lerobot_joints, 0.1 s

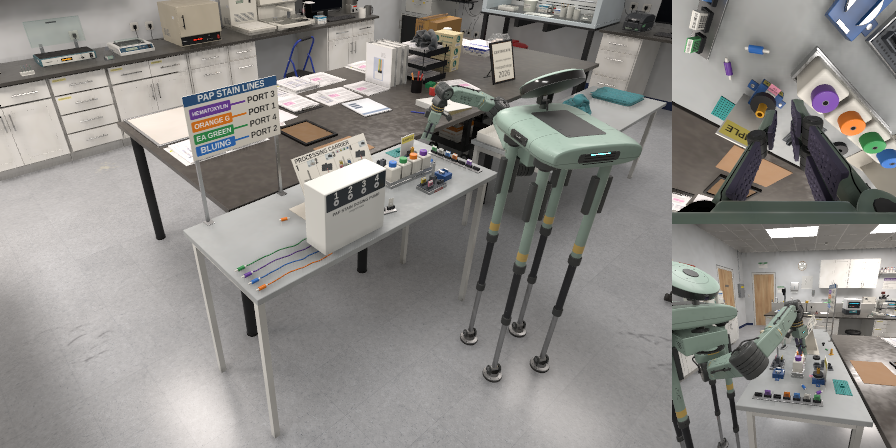R joints 10 113 -62 105 108 -101 35, 530 352 1068, 17 19 -97, -92 39 -8, 16. Torso joints 600. Base. Camera -1585 1237 2023, 82 -16 -55, -20 -98 -1
{"j1.pos": 9.8, "j2.pos": 112.7, "j3.pos": -61.7, "j4.pos": 104.8, "j5.pos": 108.2, "j6.pos": -100.6, "j7.pos": 35.5, "grip.pos": 13, "t1.pos": 599.5, "forward.pos": 0.0, "left.pos": 0.0, "turn_left.pos": 0.0}

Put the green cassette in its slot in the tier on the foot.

{"j1.pos": 14.2, "j2.pos": 111.2, "j3.pos": -63.2, "j4.pos": 103.8, "j5.pos": 107.2, "j6.pos": -101.0, "j7.pos": 38.8, "grip.pos": 13, "t1.pos": 600.4, "forward.pos": -0.3, "left.pos": 0.0, "turn_left.pos": 0.0}
